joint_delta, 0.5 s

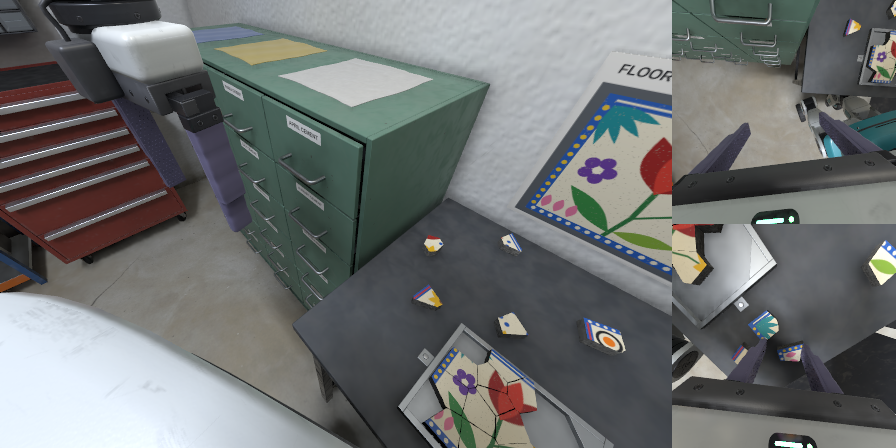R joints 76 114 -89 141 -95 79 6, 208 -416 58, -2 0 -100, 36 -93 0, 64. L joints -5 123 38 124 135 -94 37, 289 280 308, 0 0 -100, -20 -98 0, 128. Torso joints 330. Base. Camera 143 33 500, 63 29 -72, 41 -91 0

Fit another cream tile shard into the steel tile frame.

R490560476493487458471500 L501500500500500500500500 B500500500
